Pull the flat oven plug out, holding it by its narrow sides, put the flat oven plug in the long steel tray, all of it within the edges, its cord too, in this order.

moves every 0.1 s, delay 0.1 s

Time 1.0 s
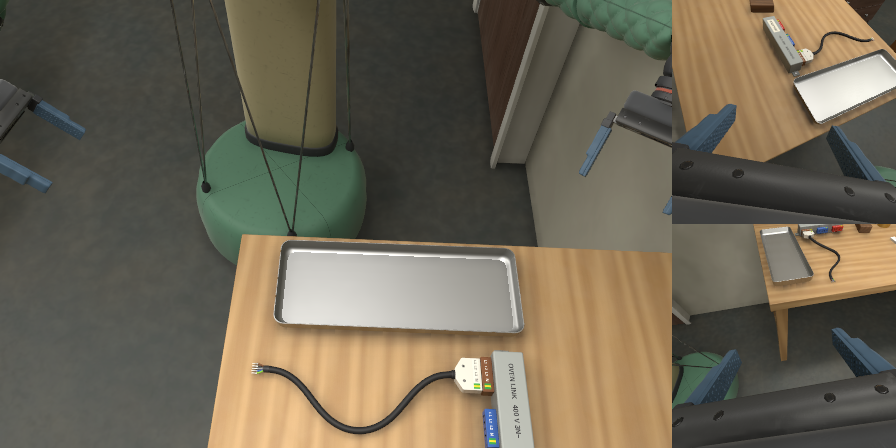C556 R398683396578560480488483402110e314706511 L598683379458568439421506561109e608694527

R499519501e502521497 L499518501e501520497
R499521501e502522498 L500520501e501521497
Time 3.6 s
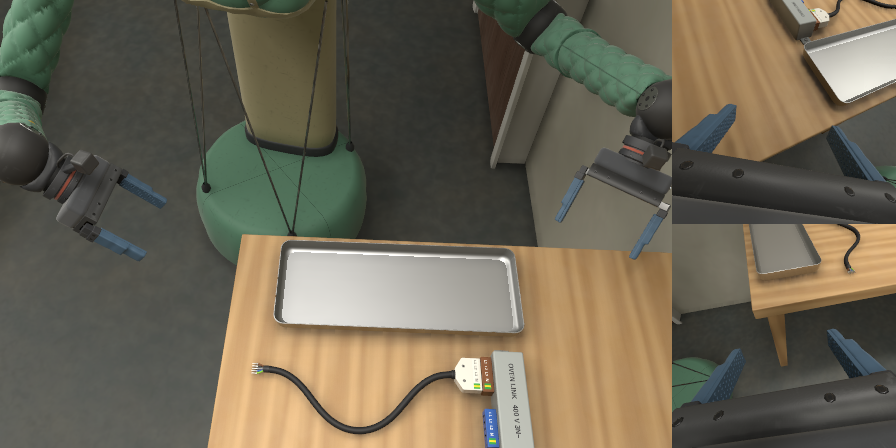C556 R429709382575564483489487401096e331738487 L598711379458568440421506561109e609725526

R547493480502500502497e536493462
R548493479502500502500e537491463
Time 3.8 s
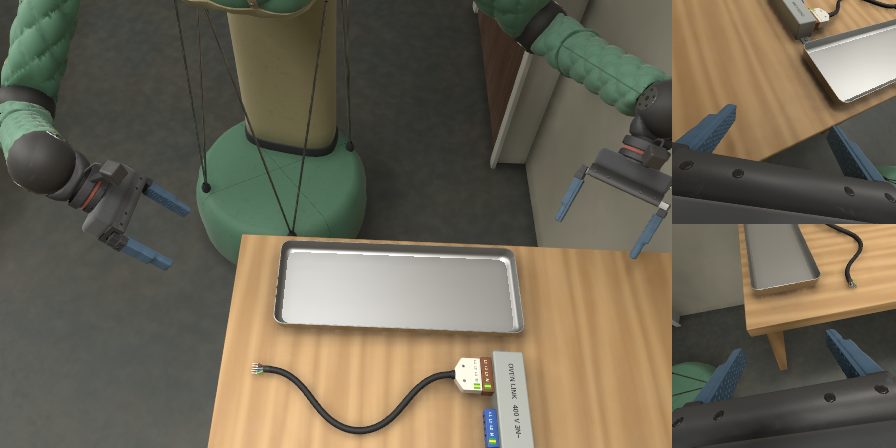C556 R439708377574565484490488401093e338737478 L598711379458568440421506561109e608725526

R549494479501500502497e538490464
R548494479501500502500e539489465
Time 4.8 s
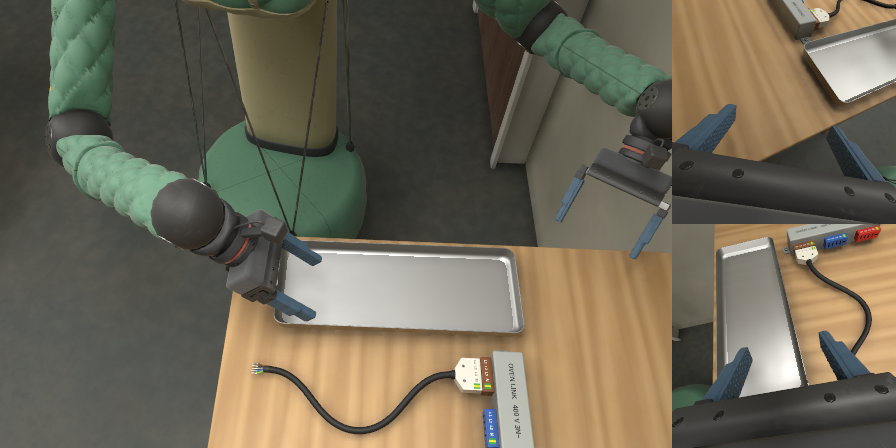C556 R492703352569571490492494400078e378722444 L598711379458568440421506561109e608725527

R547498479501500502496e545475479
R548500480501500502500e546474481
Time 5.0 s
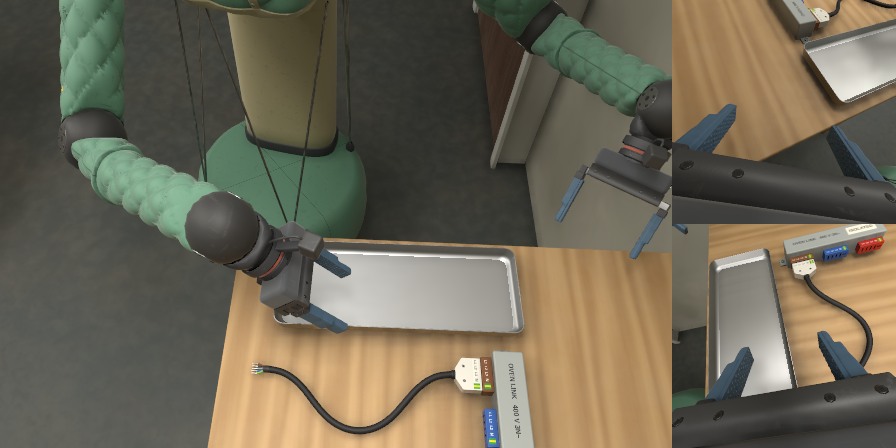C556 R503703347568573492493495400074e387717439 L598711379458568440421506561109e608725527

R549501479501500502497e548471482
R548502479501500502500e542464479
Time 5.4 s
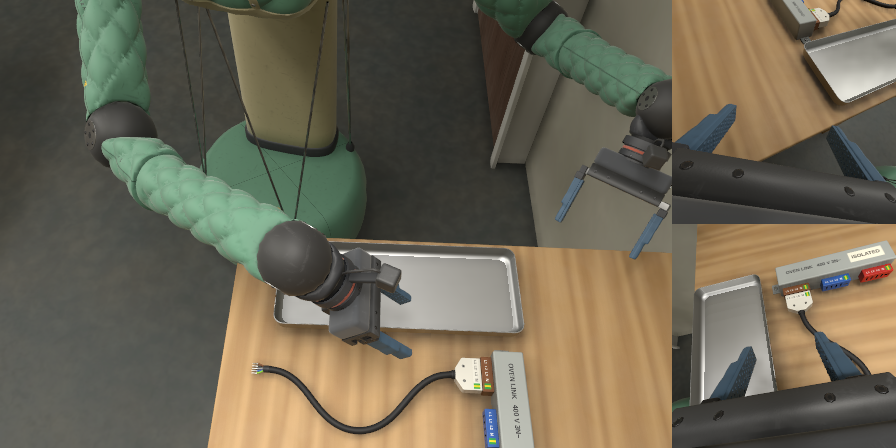C556 R524704337566575494494498400071e405705431 L598711379458568439421506561109e608725527

R541505482501500501496e532447478
R529503486e528461487
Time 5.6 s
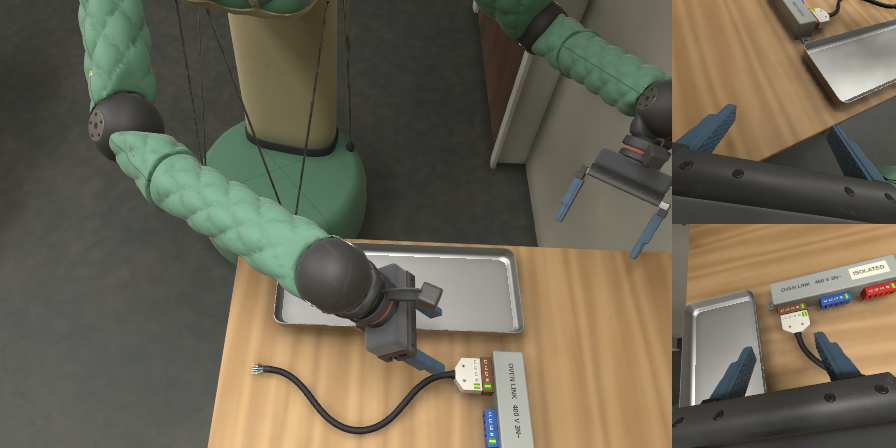C556 R534706333565576496494499400067e411694425 L598711379458568439421506561109e609725527

R518501490500501500500e528476495
R507500496
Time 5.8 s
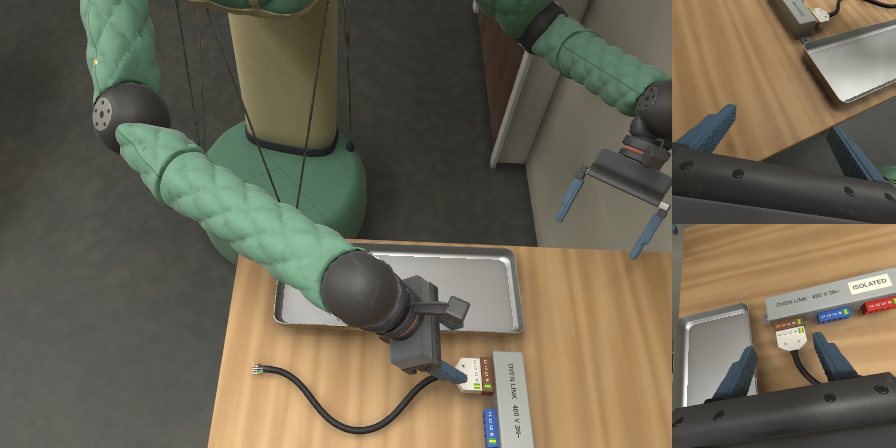C556 R540707330564576496494499400067e416686422 L598711379458568440421506561109e608725527

hold
R498498501500500500500
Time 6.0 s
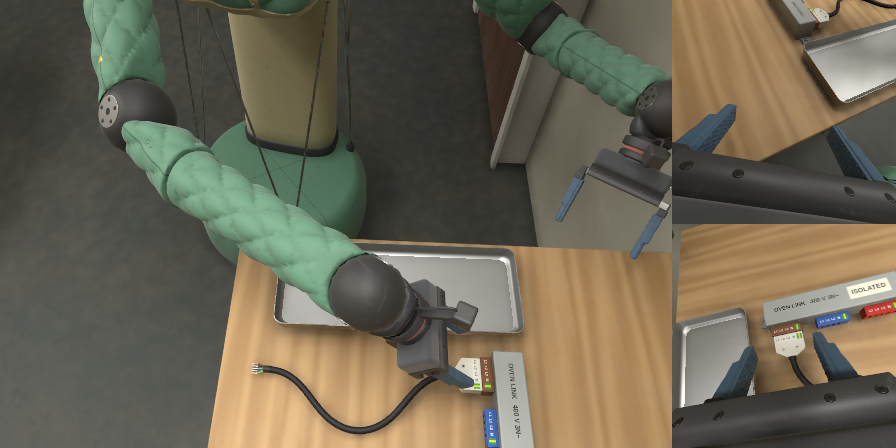C556 R541707329564577496494500400067e419684422 L598711379458568439421506561109e608725527

hold
hold
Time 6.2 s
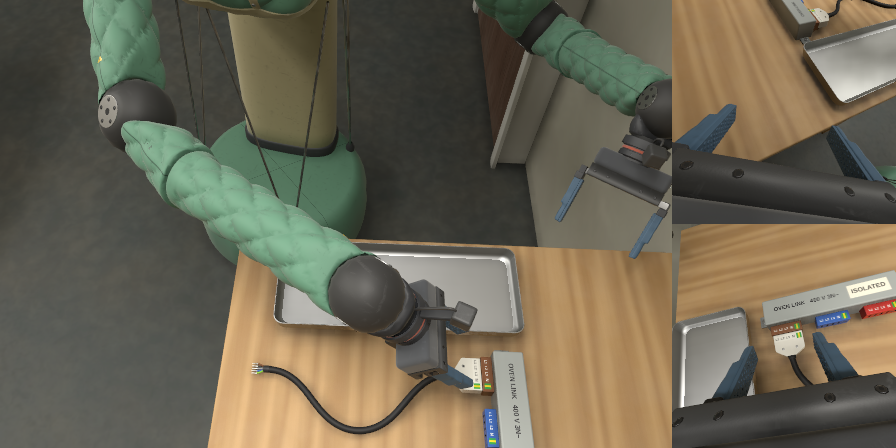C556 R541707329564577496494500400067e418684422 L598711379458568439421506561109e608725527

R500499502
hold
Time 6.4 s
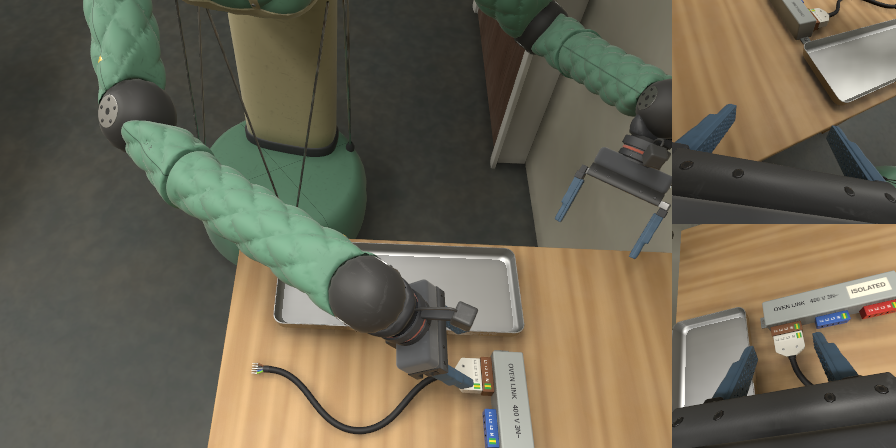C556 R541707329564577496494500400067e419684422 L598711379458568439421506561109e608725527

R499497502
R498496503
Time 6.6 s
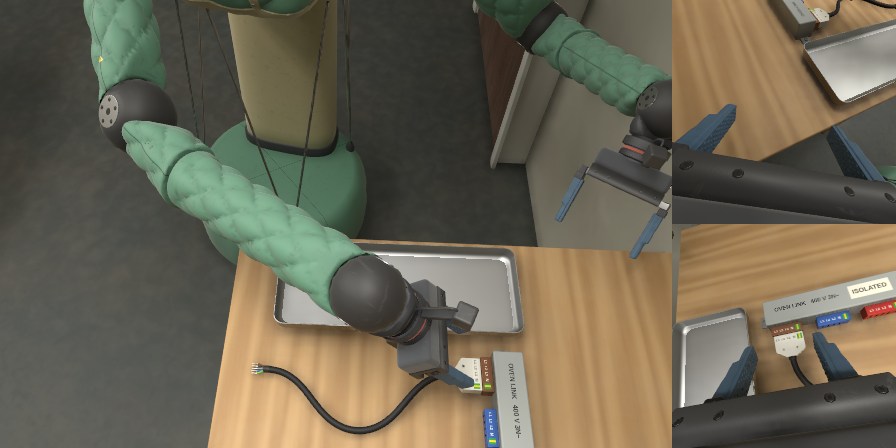C556 R541707329564577496494500400067e419684422 L598711379458568439421506561109e608725527

hold
hold
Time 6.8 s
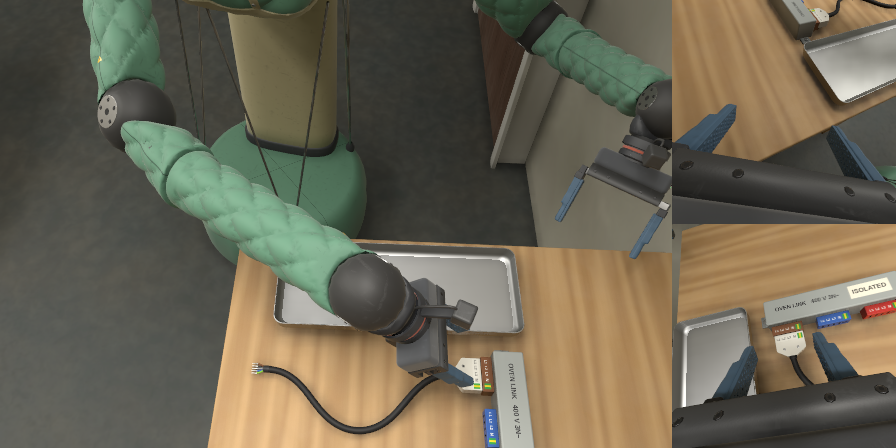C556 R541707329564577496494500400067e418684422 L598711379458568439421506561109e608725527

hold
R502506500
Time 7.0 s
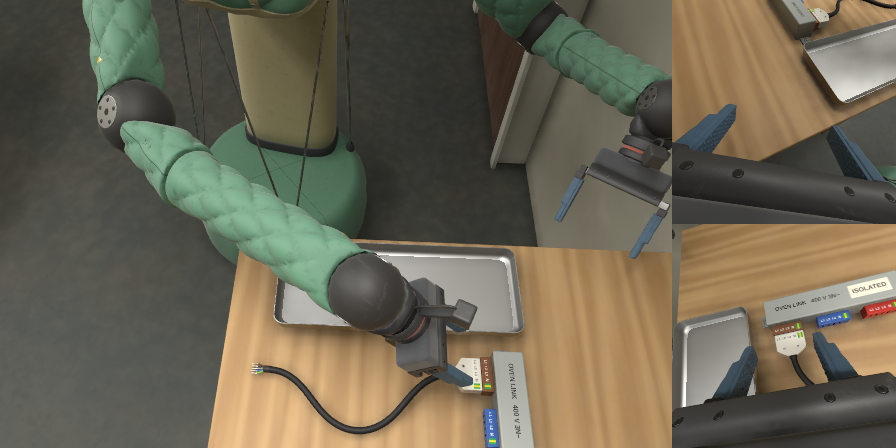C556 R541707329564577496494500400067e418684422 L598711379458568439421506561109e608725527

R504513499e513493500
R503510500e505485495
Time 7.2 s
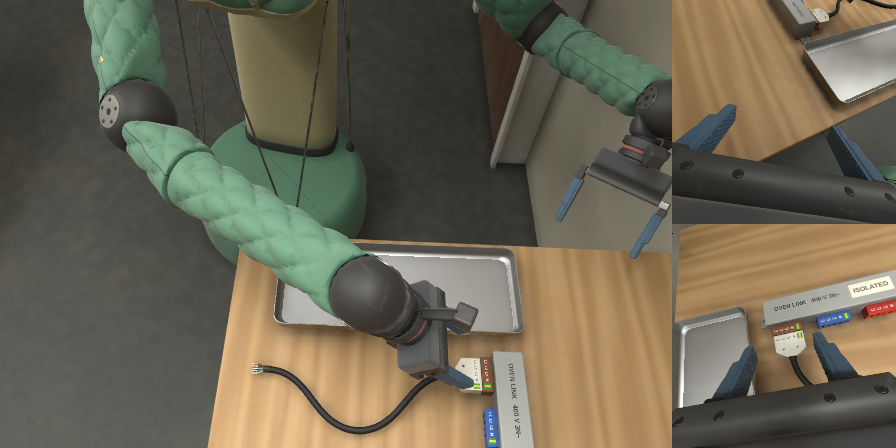C556 R542709329564577496494500400067e419684422 L598711379458568439421506561109e608725527

R500502500e498478491
Re496474489
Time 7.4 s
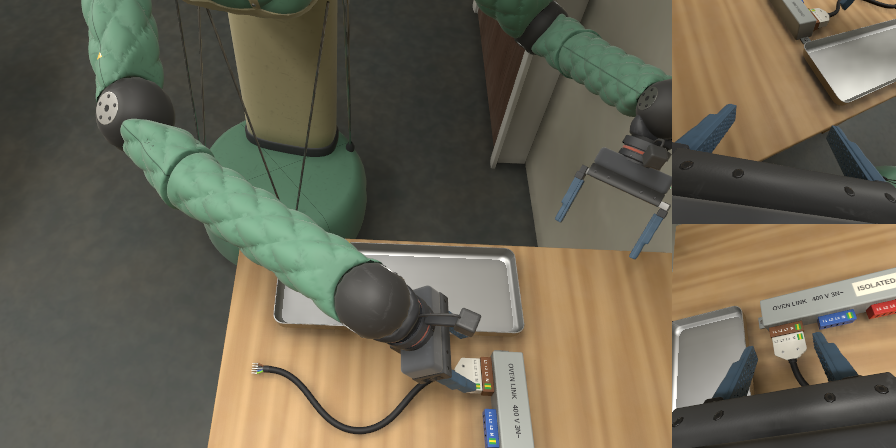C556 R543711329564577496494500400067e418682421 L598711379458568439421506561109e608725527

Re498473490
Re500473491
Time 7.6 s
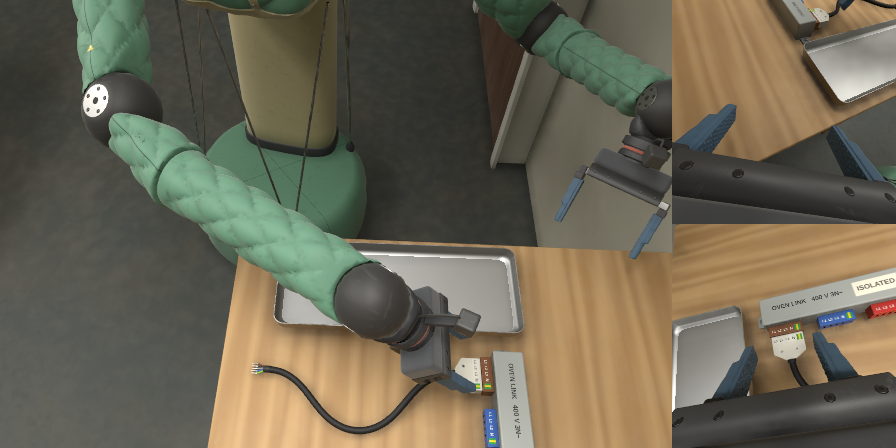C556 R543711329564577496494500400067e415677418 L598711379458568439421506561109e608725527

Re502474493
Re504474494
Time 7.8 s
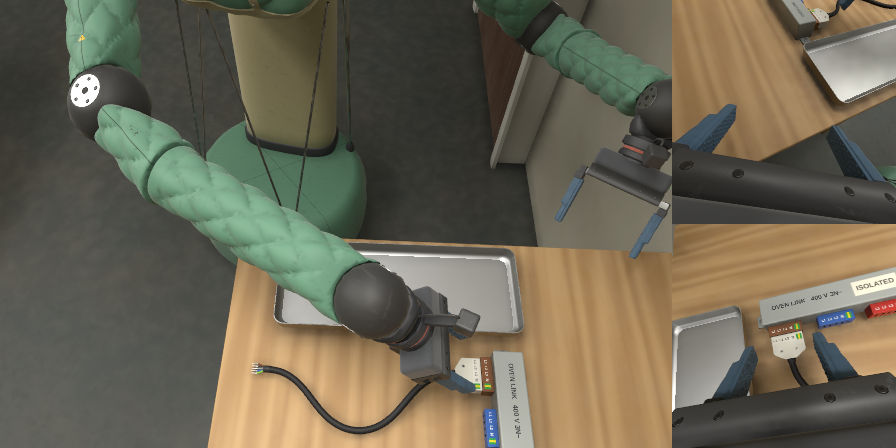C556 R543711329564577496494500400067e413671416 L598711379458568439421506561109e609725527

R499498501500500500496e506477496
R501507500e514489500
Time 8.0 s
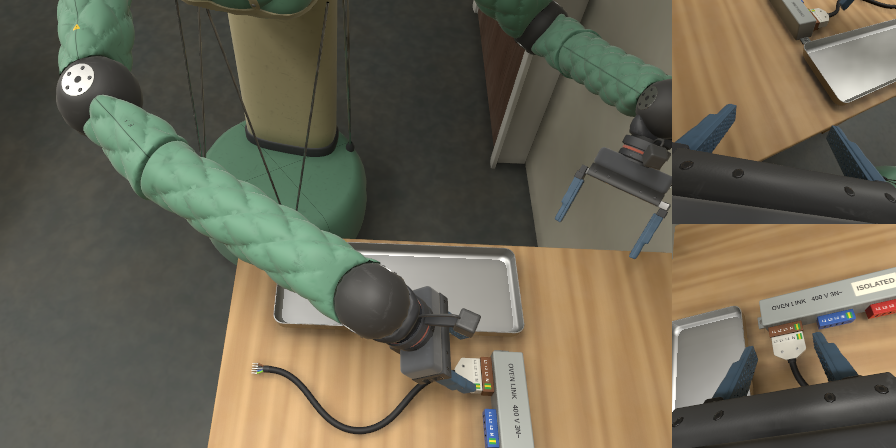C556 R543711329564577496494500400067e411666414 L598711379458568439421506561109e608725527

R505518499e524504505
R507521500
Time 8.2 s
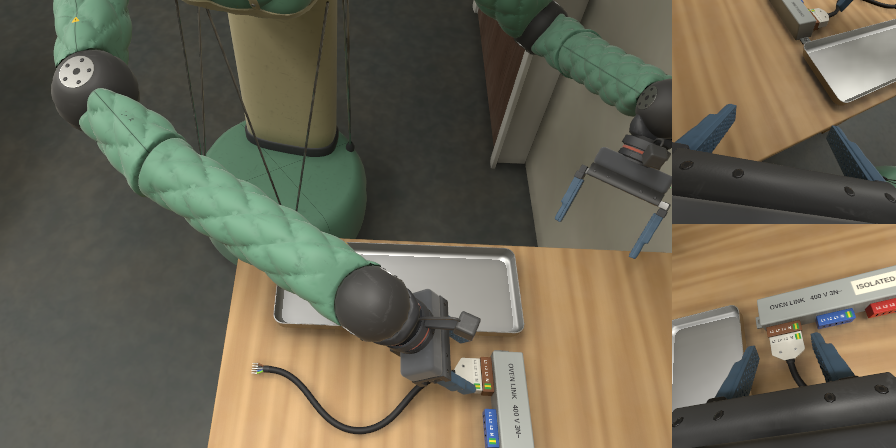C556 R543714328564577496493500400063e411662413 L598711379458568439421506561109e608725527

R506516501
R504511501
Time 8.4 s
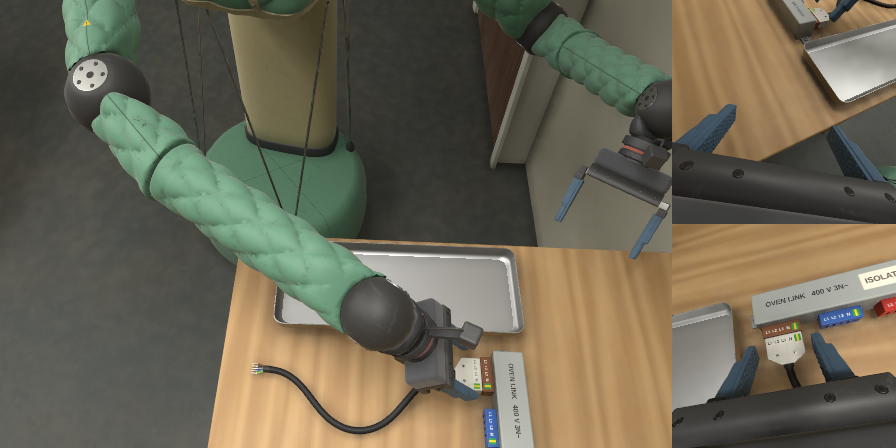C556 R545719328564577496494500400063e414664414 L598711379458568440421506561109e609725527

R503509501
R502505502
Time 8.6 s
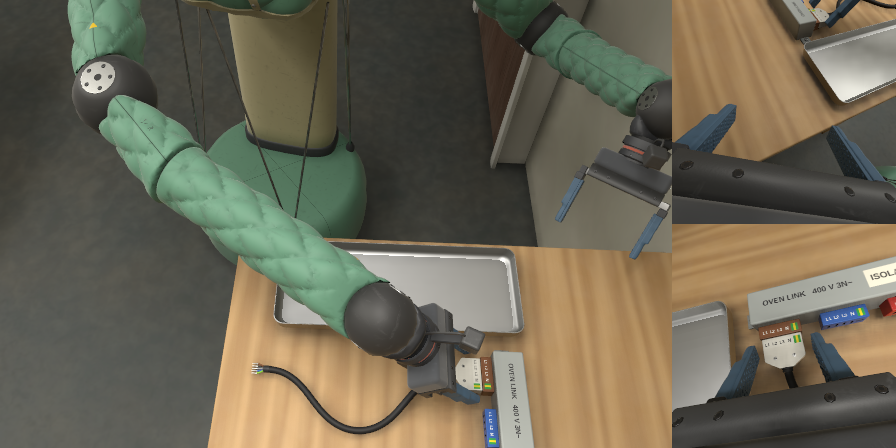C556 R546721328564577496494500400063e416666415 L598711379458568439421506561109e609725527

R500501502
hold
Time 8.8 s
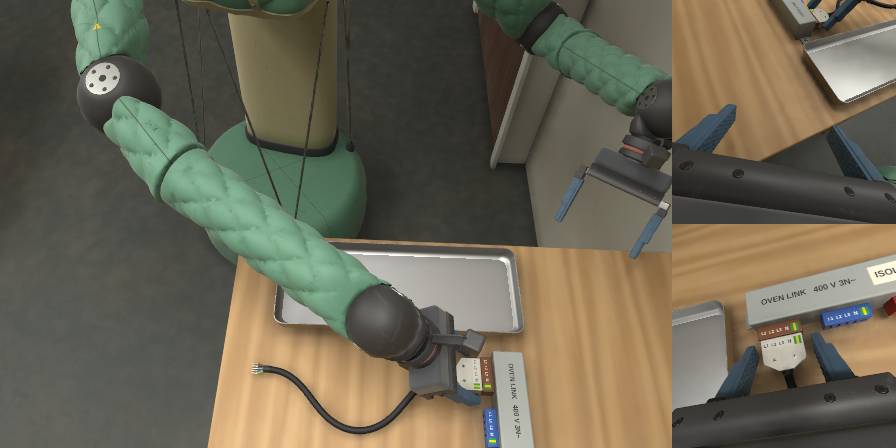C556 R546723328564577496494500400063e418667416 L598711379458568439421506561109e609725527

R499498502500500500460
R499498502500500500460
R499497502500500500460
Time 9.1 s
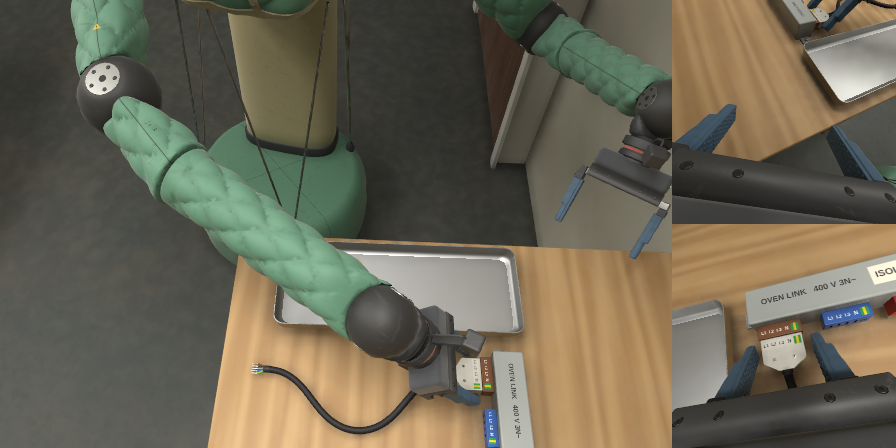C556 R546723328564577496494500400063e418667416 L598711379458568439421506561109e609725527

R499497501500500500460
R499497501500500500490
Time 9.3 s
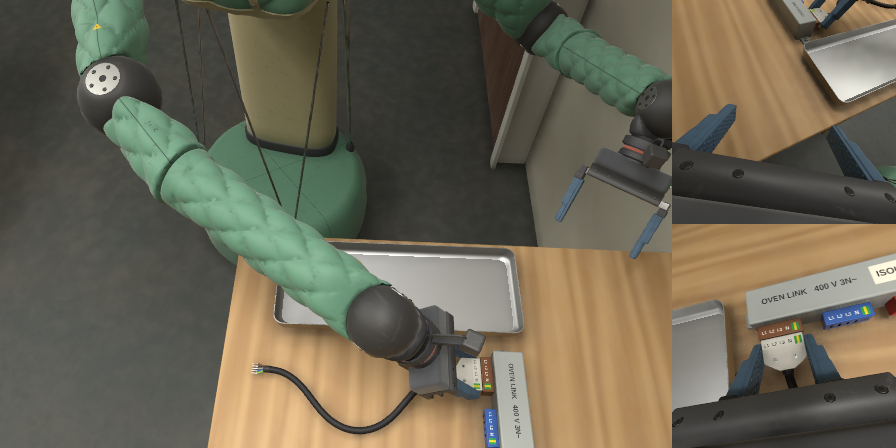C556 R546723328564577496494500400047e418667416 L598711379458568439421506561109e609725527

R499497501499500499490
R499497501499500499490
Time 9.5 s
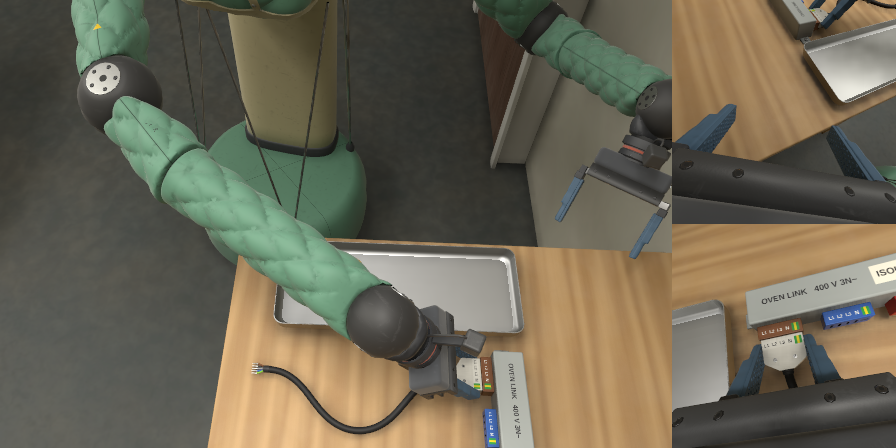C556 R546723328564577496494500400047e418667416 L598711379458568439421506561109e609725527

hold
R499497501500500500500
hold
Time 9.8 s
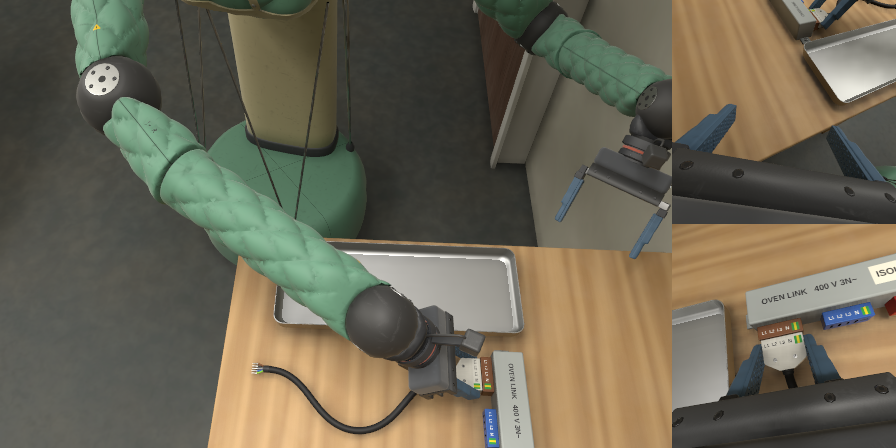C556 R546723328564576496494500400047e417667416 L598711379458568439421506561109e609725527

hold
hold
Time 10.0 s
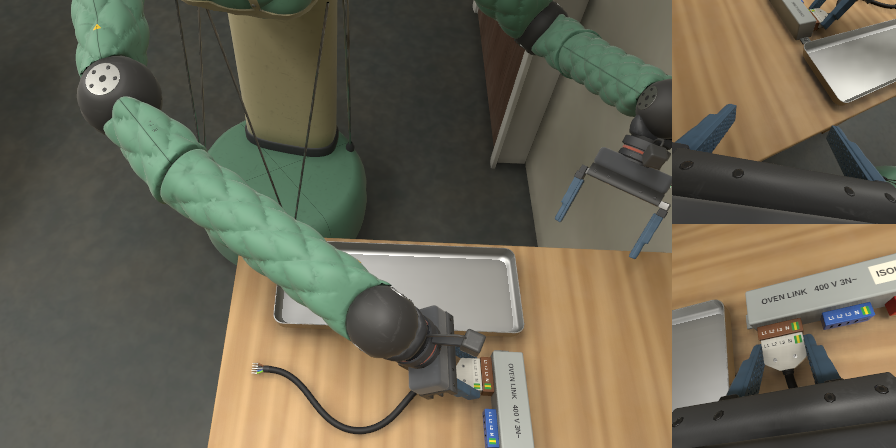C556 R546723328564577496494500400046e418667416 L598711379458568439421506561109e609725527

R494497501
R488497502
R482497502
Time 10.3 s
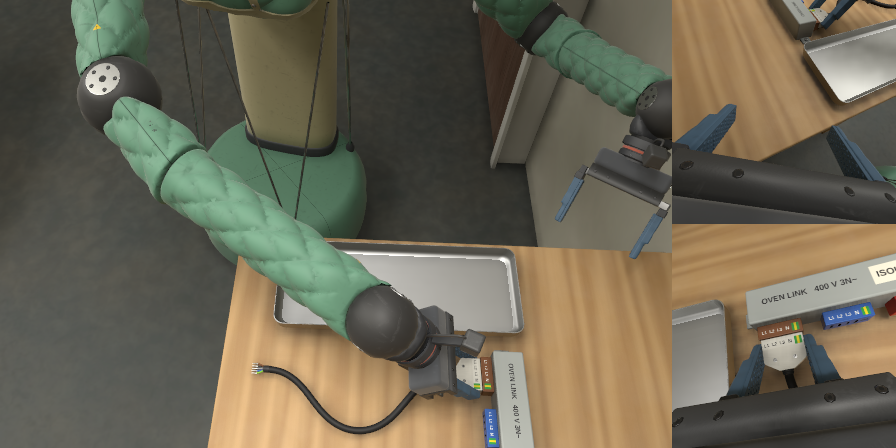C556 R546723328564576496494500400046e417667416 L598711379458568439421506561109e609725527

R477497502
R474497502 L498496502
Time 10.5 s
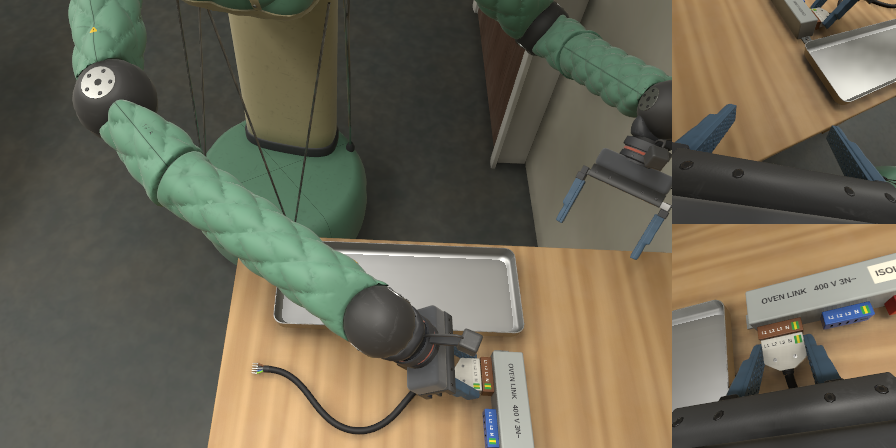C556 R546723328566575495493500400047e415668415 L599711379458568439421506561109e609725527

R475497502 L497496501
R490498502 L500499501
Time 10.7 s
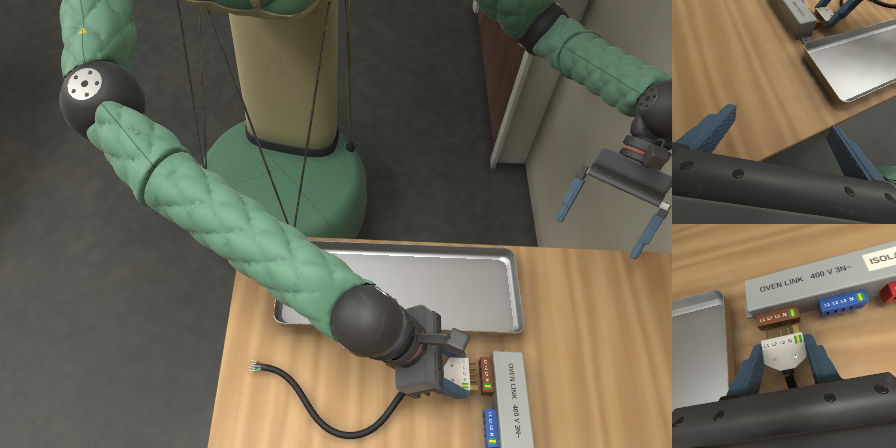C556 R540723328565576496493500400046e409668415 L598711379458568439421506561109e609725527

hold
R503499501 L503500501
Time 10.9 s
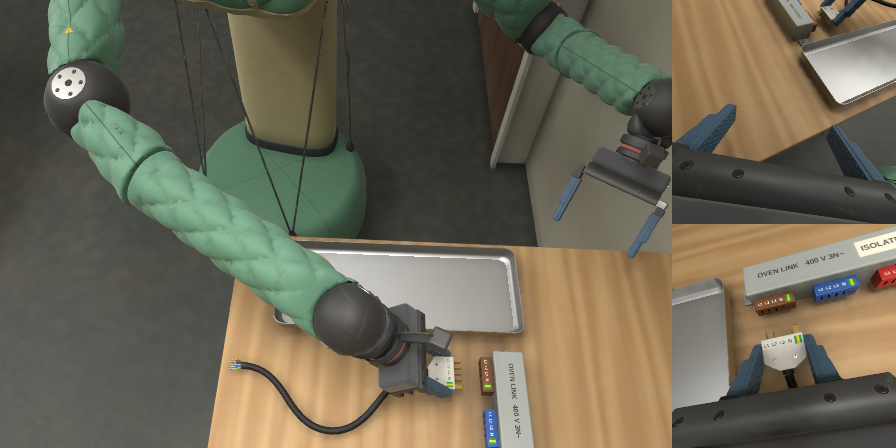C556 R537722328565576496494500400046e407668414 L597710379459568440421506561109e608725526

R500498501 L500498501
hold
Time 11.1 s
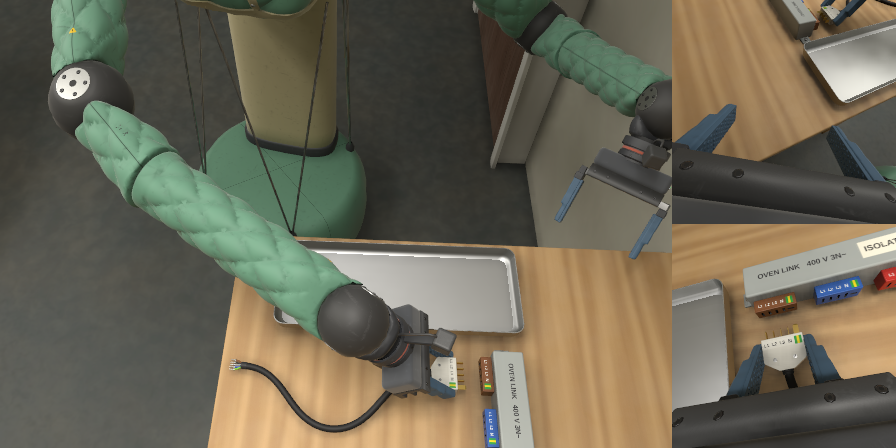C556 R538723328564577496494500400046e408668414 L599711379458568440421506561109e608725527

hold
L499498501
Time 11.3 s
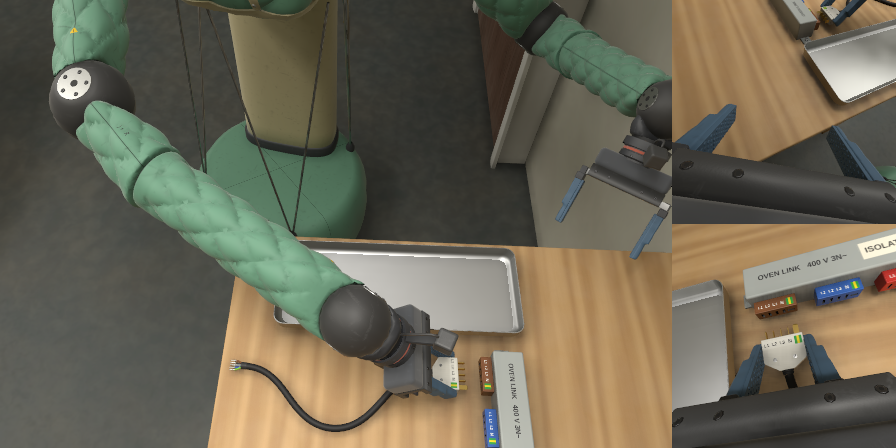C556 R538723328564577496494500400046e407668414 L598711379458568439421506561109e608725527

R497497501
hold
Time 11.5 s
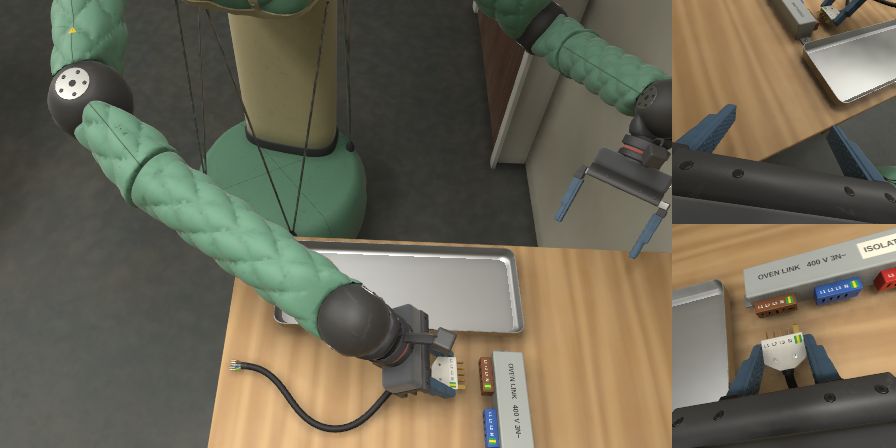C556 R538723328564576496494500400046e407668414 L598711379458568439421506561109e608725527

hold
R499496501
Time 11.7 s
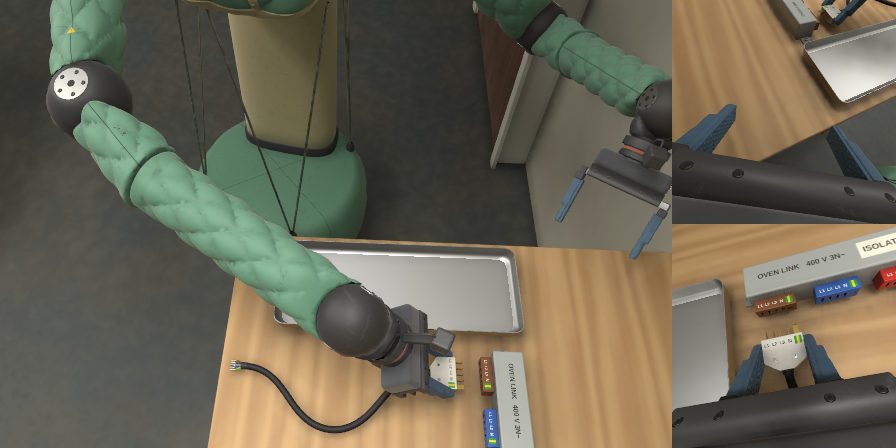C556 R537723328564576496494500400046e407668414 L598711379458568439421506561109e608725527

R499489501
R499480502
